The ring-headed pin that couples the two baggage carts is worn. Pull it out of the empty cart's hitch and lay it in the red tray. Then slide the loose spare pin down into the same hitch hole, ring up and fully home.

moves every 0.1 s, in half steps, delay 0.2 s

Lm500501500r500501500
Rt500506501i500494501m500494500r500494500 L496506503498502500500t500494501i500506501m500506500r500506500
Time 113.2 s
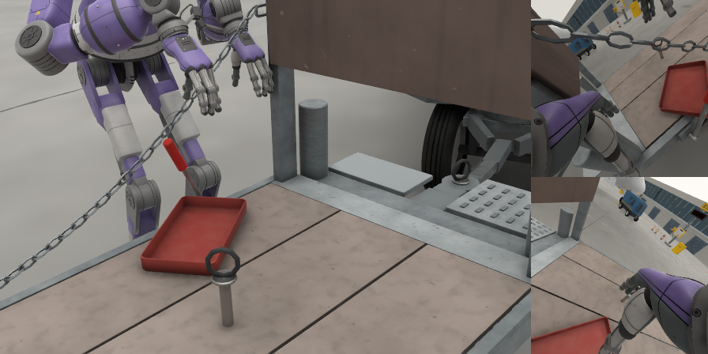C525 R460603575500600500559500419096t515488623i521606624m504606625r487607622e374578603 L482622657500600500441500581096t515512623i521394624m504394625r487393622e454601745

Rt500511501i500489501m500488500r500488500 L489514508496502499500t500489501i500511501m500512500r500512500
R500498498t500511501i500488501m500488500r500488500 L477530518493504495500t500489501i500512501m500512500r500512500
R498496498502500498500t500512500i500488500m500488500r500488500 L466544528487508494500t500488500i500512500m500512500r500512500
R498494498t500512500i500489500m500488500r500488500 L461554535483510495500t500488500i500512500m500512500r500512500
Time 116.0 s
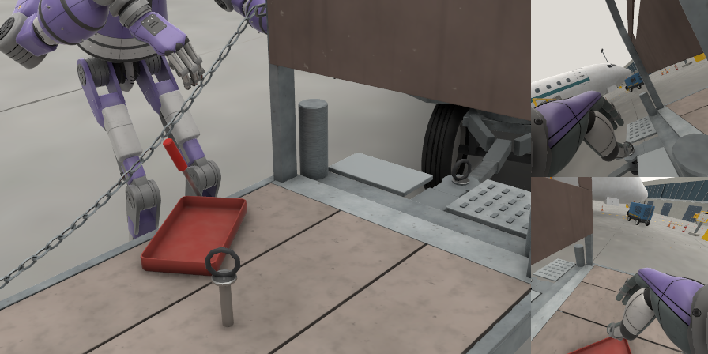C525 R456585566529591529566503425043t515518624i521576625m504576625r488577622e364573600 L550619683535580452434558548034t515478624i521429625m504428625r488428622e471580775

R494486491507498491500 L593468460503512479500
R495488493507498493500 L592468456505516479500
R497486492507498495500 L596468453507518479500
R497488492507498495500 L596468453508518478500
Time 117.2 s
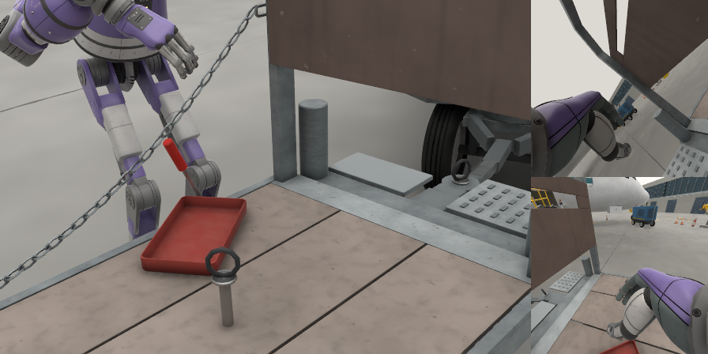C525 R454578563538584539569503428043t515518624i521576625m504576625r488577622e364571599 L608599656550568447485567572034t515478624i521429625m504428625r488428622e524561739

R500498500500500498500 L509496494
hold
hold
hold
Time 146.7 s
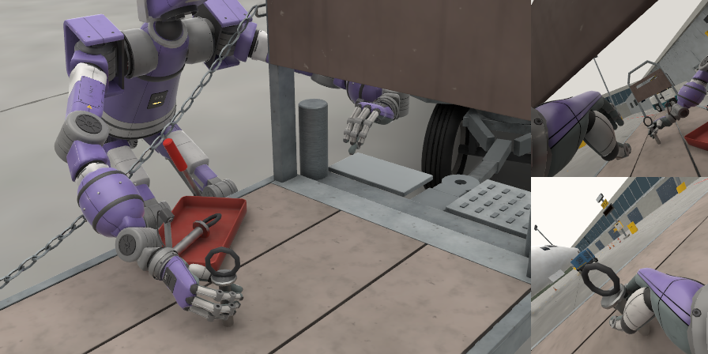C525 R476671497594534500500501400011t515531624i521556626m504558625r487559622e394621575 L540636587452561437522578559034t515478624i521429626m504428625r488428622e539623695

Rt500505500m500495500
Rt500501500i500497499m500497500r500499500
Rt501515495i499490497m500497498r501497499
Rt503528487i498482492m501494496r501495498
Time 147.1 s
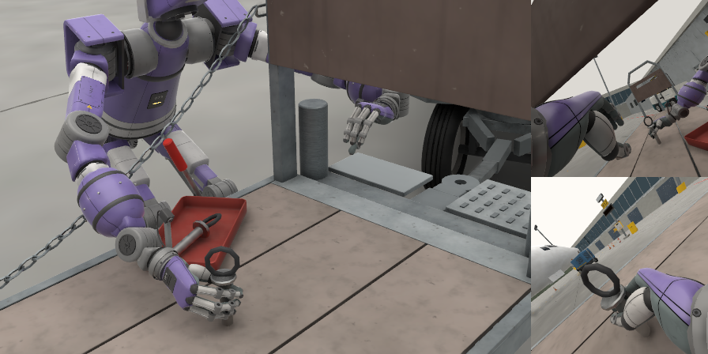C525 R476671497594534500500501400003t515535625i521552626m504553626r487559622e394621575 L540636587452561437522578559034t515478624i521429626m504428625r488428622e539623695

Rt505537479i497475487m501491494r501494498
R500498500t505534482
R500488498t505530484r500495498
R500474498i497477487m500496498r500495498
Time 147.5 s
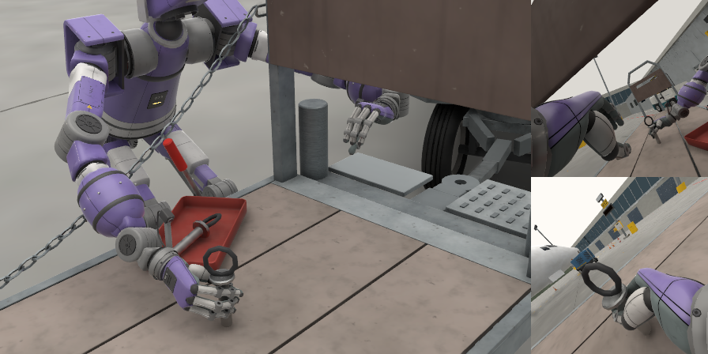C525 R477671498594534500500501400000t515542621i522549625m505548622r488555621e394621575 L541636587452561437522578559034t515478624i521429626m504428625r488428622e539623695

R500454500i497477487e474468490
R498444500t506529484i497478489m500494498e470464489
R500450500m500493497e474470492
R500468500i497477488e483482495
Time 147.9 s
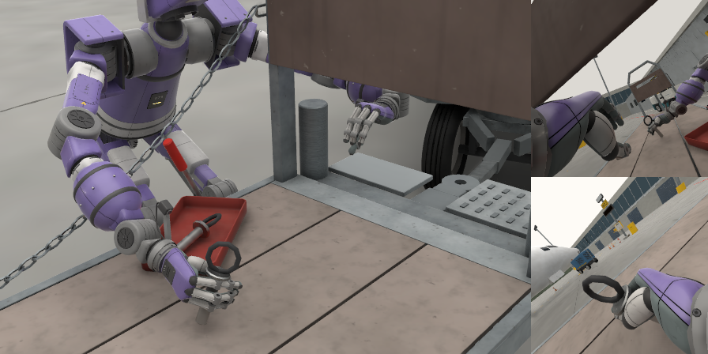C525 R476663497594534500500501400000t514545621i521548625m505549623r488551619e390616573 L541636587452561437522578559034t515478624i521429626m504428625r488428622e539623695

R500482500t506530483i497476487e491490497
Rt507530483m501493496e496494499
R498494500
hold
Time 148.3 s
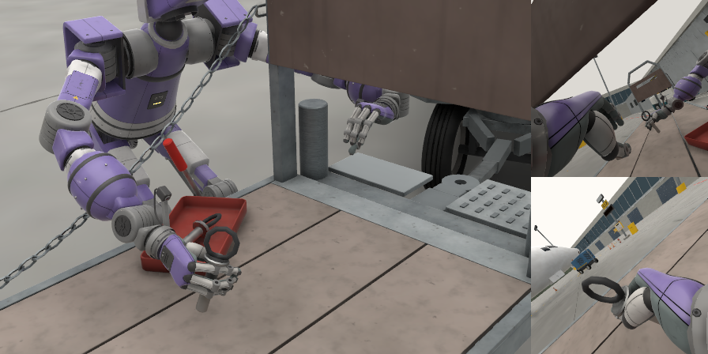C525 R477659497594534500500501400000t513545621i521548625m504548623r488550619e387614573 L541635587452561437522578559034t515478624i521429626m504428625r488428622e539623695

hold
Rm500492496
R502498502
R510498509500498502500
R522496521502496502500
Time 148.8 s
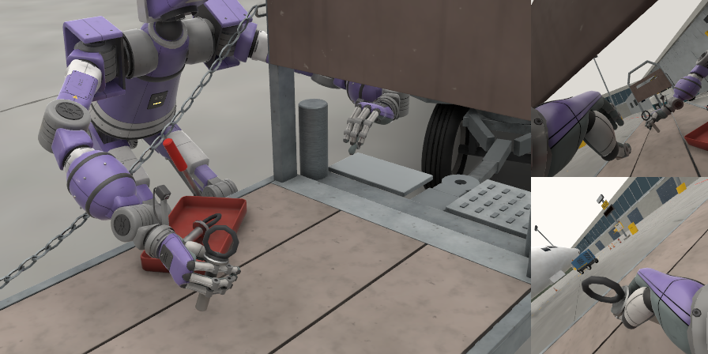C525 R476659497594534500500501400000t513545621i521548625m504548623r488550619e387614573 L540636587452561437522578559034t515478624i521429626m504428625r488428622e539623695

R539494536504492501500t508530483
R555492551506486501500
R570490565509484503500 L504500497500496502500
R577488572509482503500e524492498 L507498495503492506500
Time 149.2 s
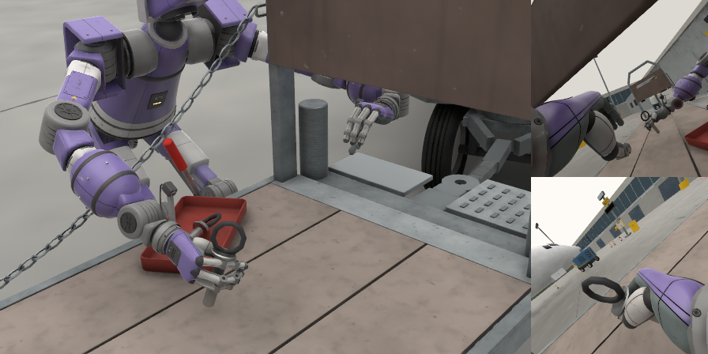C525 R482658503594534505504503400000t513545621i521547625m503548623r488550619e388614573 L541636587452561437522578559034t515478624i521429626m504428625r488428622e539623695

R578492576511482502500e532486497 L512498490506484509500
R580490576511482502500e540482497 L520496484506478511500
R580492576509482503500e547482500 L523498480509472515500
R579490574509482503500e553474503 L527496477509470517500
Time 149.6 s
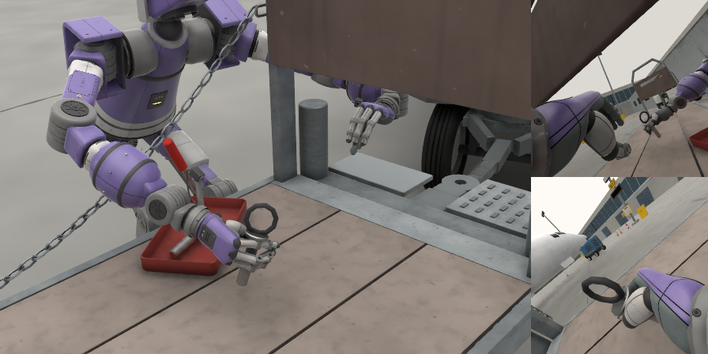C525 R498657519592534519517510402000t513546621i521548625m503548623r488550619e394612573 L543635585454561435513577562034t515478624i521429626m504428625r488428622e539623696

R576496574509484503500e556476505 L525496478509468517500
R576498576509484503500e562478506 L524494476509466519500
R571500573507484503500e559484510 L514496477509468517500
R572502575507486503500e561488514 L505494479509470517500
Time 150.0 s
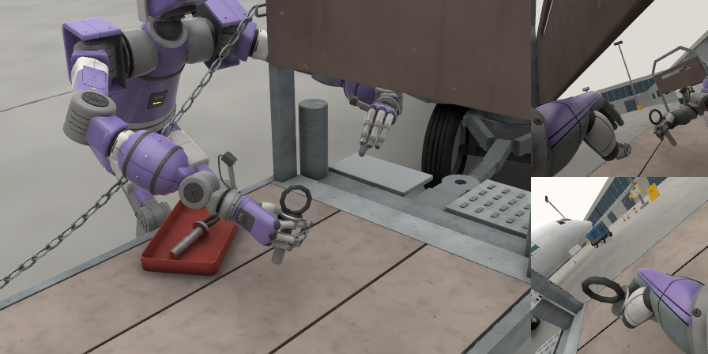C525 R515656536588534533529517406000t513546621i521548625m503548623r488550619e406607574 L548635580462560430489573568034t515478624i521429626m504428625r488428622e540622698

R569506573507488503500 L490494479509472515500
R567508574506488501500 L480496479509472515500
R563508570504488501500 L471496483507472515500
R555510562505490503500t509530483 L465496486506476513500
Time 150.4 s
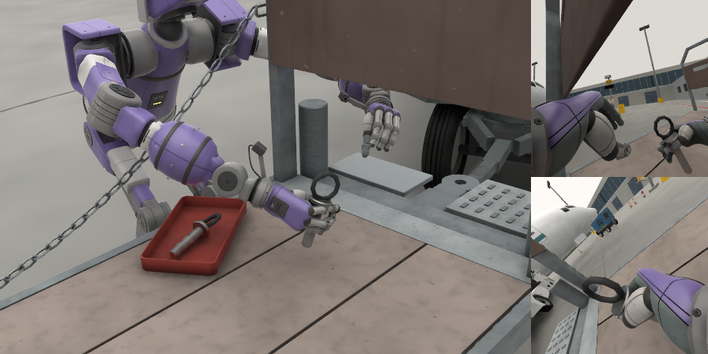C525 R530657552584533544538522410000t513546621i521548625m503548623r488550619e419606578 L549634575470560426466565567034t515478624i521429626m504428625r488428622e542616699

R540506546i497476487 L470498491506482509500
R523502527502498500500 L481498495503488506500
R510502512
L496500499
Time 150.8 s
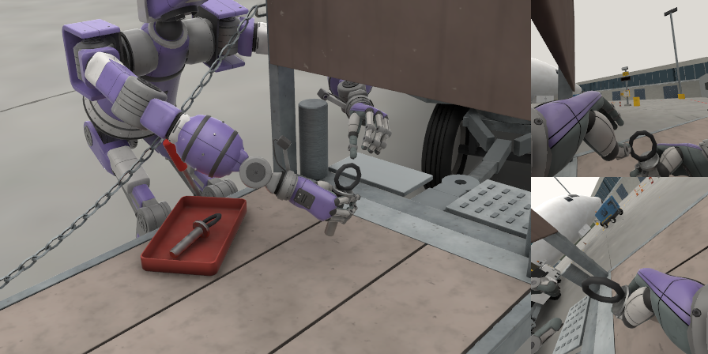C525 R540659564581532550543525413000t513546621i521548625m503548623r488550619e427607582 L543633573477561424450559563034t515478624i521429626m504428625r488428622e543608698

R500500500
hold
hold
hold
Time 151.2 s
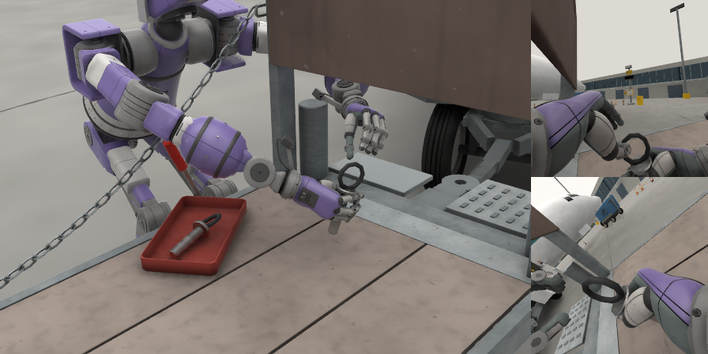C525 R541659565581531550544525414000t513546621i521548625m503548623r488550619e427607582 L542633572477561424448559562034t515478624i521429626m504428625r488428622e543608697

L497502492
R500498500 L495506485500498500500
L492514475
L491520469500498498500
L488524467
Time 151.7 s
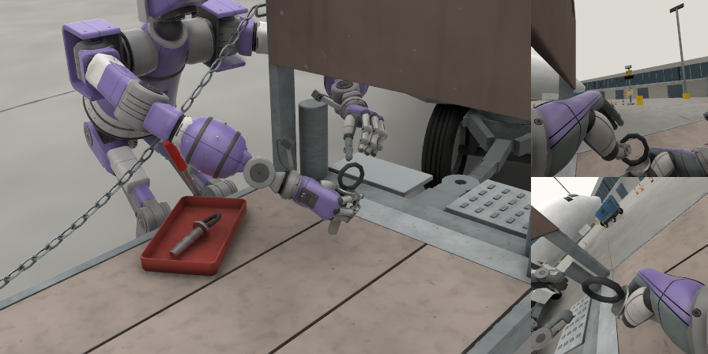C525 R541659565581531550544525414000t513546621i521548625m503548623r488550619e427607582 L541634570478561424448559562034t515478624i521429626m504428625r488428622e542609694

L491522469t500498500i500504500m500503500r500503500
Rt509530482 L494518477t500495500i500505500m500505500r500505500
L495512485m500505500r500504500
L497506492t500496499i500504499m500501499
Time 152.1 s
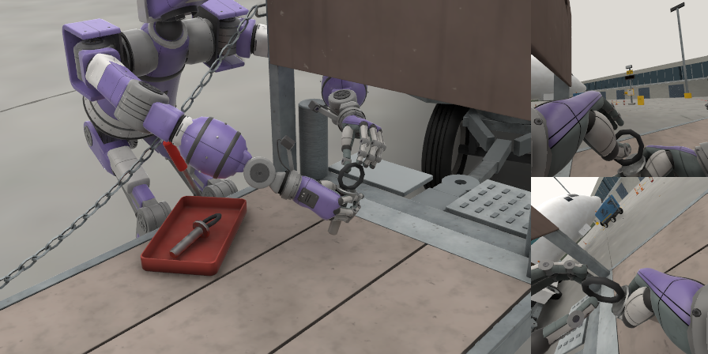C525 R541659565581532550544525414000t513546621i521548625m503548623r488550619e427607582 L539639563478561424448559562032t515477624i521431626m504430625r488430622e540613688

Lt500499500i500501500m500501500
hold
Lt500500501i500502500m500502500r500503500
Lt500496500i500506500m500505500r500505500
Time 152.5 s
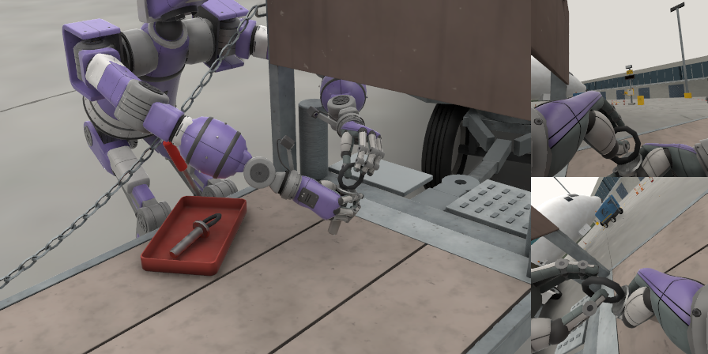C525 R541659565581531550544525414000t513546621i521548625m503548623r488550619e427607582 L539640562479561424448559562024t515473624i520435626m504433625r488433622e540614687

Rt510530482 Lt500495500r500505500
Lt500495500i501506500m500504500r500505500
Lt500496500i501506500m500505500r500505500
Lt500496500i500506500m500505500r500505500
Lt500495500i500506500m500505500r500505500
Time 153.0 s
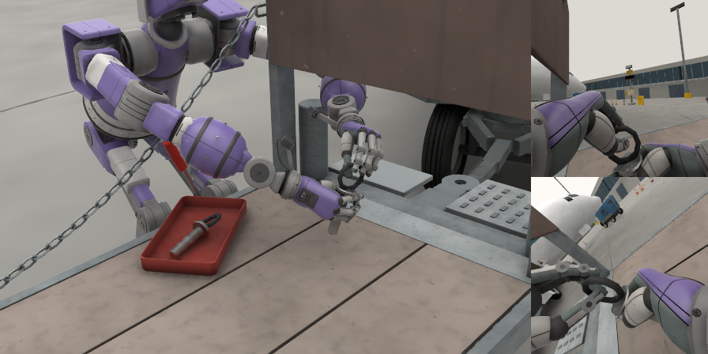C525 R541659565581531550544525414000t513546621i521548625m503548623r488550619e427607582 L539640562479561424448559562012t515467625i521442626m504439625r488440622e540614687

Lt499495500i500506500m500505500r500505500
Lt499495500m500505500r500506500
Lt500495500i500502499m500505500
Lt500495500m500504500
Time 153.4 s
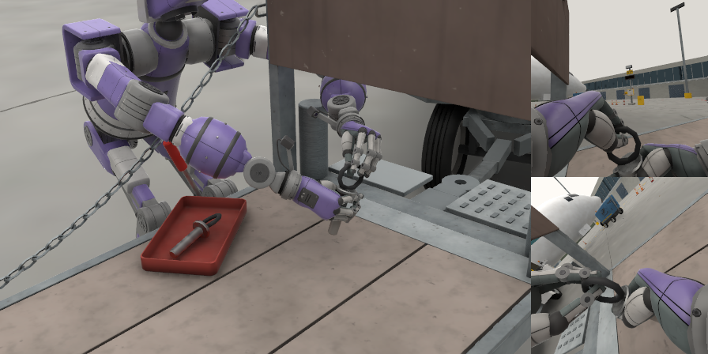C525 R541659565581532550544525414000t513546621i521548625m503548623r488550619e427607582 L539640562479561424448559562001t515462625i522447626m504445625r487446622e540614687

Lt501497498i499506498m500500499r500505500
Lt501494497i499508498m500500499
Lt501491496i499511497m500501499
Lm500501499
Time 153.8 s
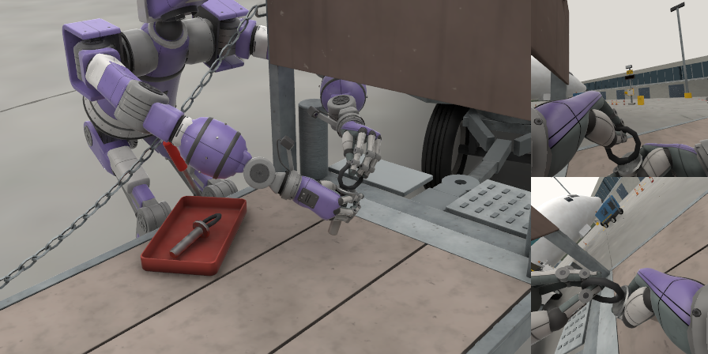C525 R541659565581531550544525414000t513546621i521548625m503548623r488550619e427607582 L539640562479561424448559562000t515459624i521448626m504448624r487452622e540614687

Rt508524487i497481490m502494497
Rt503508497i499493497m501498499
Rt500499500i500501500m500501500 Lm500501500
Rt500499500i500501500r500502500
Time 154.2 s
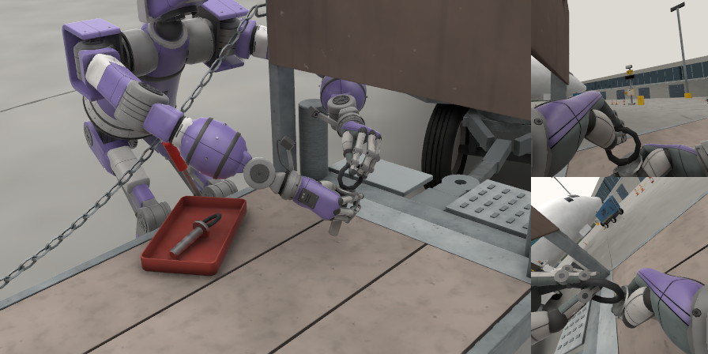C525 R541659565581531550544524413000t513545621i522548625m503548623r488550619e427608582 L539640562479561424448559562000t515458623i522448626m504449624r487453622e540614687

Rt500499499i500501500m499502499r500503500
Rt500498500i499501500m499502500r500503500
Rt501494501i500506500m499507501r500506501
Rt502483502i500509499m499511501r500508501
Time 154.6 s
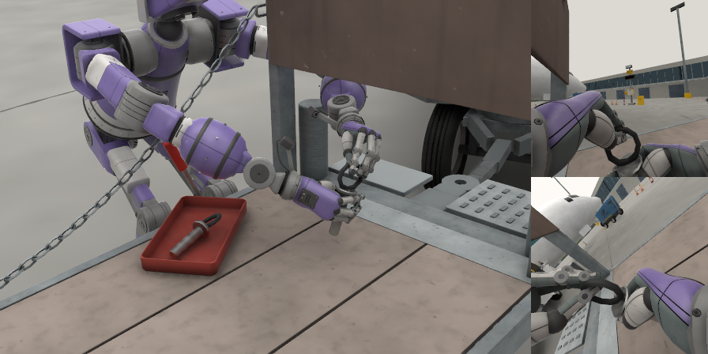C525 R541659565581531550544525414000t512543621i522551625m502550623r488553619e427608582 L539640562479561424448559562000t515458623i522448626m504449624r487453622e540614687

Rt504474502i500514499m500517501r499513502
Rt505472501i500517500m501515501r499516502 L500500500t502495498i498508497m500499500
Rt506478500m501511501r500512501 Lt501498500i499506498
Rt505486500i500508501m502506501
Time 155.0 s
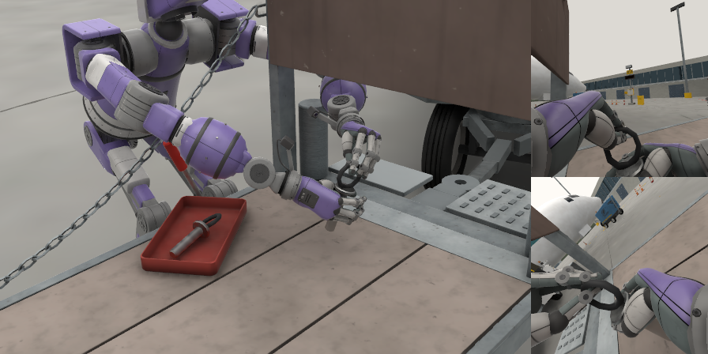C525 R541659565581531550544525414032t513519623i521564625m502567624r487566621e427607582 L539640562479561424448559562000t515458623i522449626m504449624r487453622e540614687

R498500500t504490500i500506501m502506501r501506500 Lt501496499
R491498495t504493499i500506500m501506500r500505500
R480494491t498506501 Lt503493497i499502499
R462486482t497512501r500502500 Lt504493498
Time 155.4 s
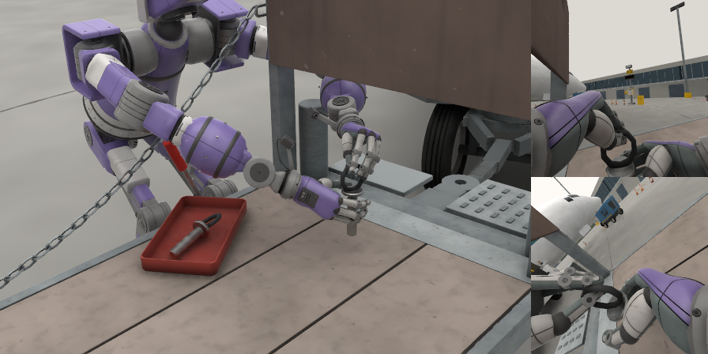C525 R541658565581532550544525414057t519503623i521575626m504575625r488576622e427607582 L539641562479561424448559562000t513461624i521451625m504448624r487453622e540615687

R446482479500498500500t496513501m500501500 L500496502
R430478480 L507492507
R420478483500496498500 L518486513
R411476491501496496500 L540484530502498498500
